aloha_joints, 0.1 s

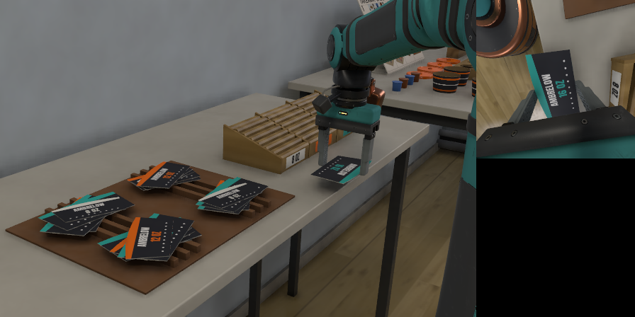R joints 53 -6 113 0 73 39, 376 -413 38, 0 1 -100, 100 -3 0, 75. Camera 16 602 430, 48 -81 -34, -86 -51 2
[0.921, -0.108, 1.979, 0.006, 1.271, 0.678, 0.68]

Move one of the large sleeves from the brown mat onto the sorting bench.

[0.926, -0.102, 1.992, -0.002, 1.248, 0.702, 0.61]
